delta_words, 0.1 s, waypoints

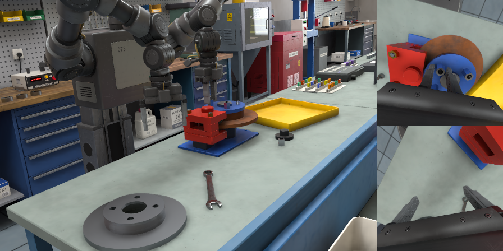R -95 319 1107, 0 100 0, 97 1 23, 110. L 58 303 1336, 0 100 0, 64 0 76, 28. Base. Camera 459, -2 29 96, 100 7 0

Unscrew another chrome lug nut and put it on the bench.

R right 0 tipaway 0 L away 1 tipaway 0 close 18 B500500499
